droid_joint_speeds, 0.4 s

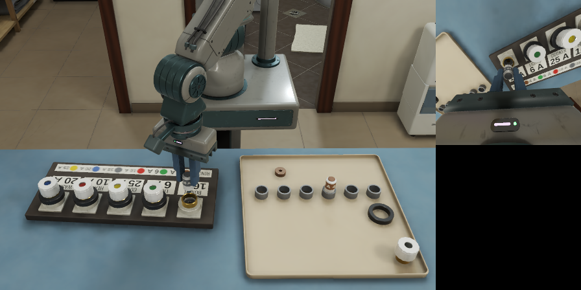R joints -35 34 -58 109 35 56 -13, 523 -69 115, 0 0 -100, -44 -90 0, 21. Torso joints 472. Base. Camera 1145 -11 710, -77 0 -64, 1 100 -1

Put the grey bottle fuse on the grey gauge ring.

[0.10, 0.10, 0.13, 0.06, 0.11, -0.15, -0.08, 1.00, 0.000, 0.000, 0.000, 0.000]
